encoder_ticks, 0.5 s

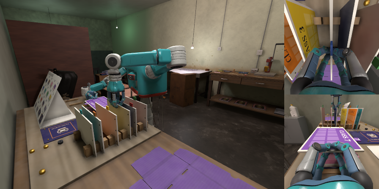R joints 59 10 -49 57 135 -63 45, 457 128 78, -33 94 -7, 69 19 -70, 4, tips 0 -7 122, 8 0 122, 0 10 123, -10 0 122. L joints 71 109 -67 110 -72 86 -96, 356 510 157, 0 0 -100, -41 -91 0, 6, tips 0 9 123, 10 0 123, 0 -10 123, -9 0 124. Torso joints 405. Base. Camera 452 1148 410, -32 -90 -30, -94 34 -1
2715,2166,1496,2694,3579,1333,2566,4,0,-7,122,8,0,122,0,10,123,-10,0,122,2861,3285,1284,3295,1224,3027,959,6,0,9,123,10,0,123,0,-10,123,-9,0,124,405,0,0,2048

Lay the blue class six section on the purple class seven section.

2707,2156,1498,2672,3578,1323,2545,0,0,13,107,-24,3,92,0,-25,93,21,3,96,2861,3285,1284,3295,1224,3027,959,0,0,-14,105,-24,0,94,0,23,94,25,0,94,405,0,0,2048
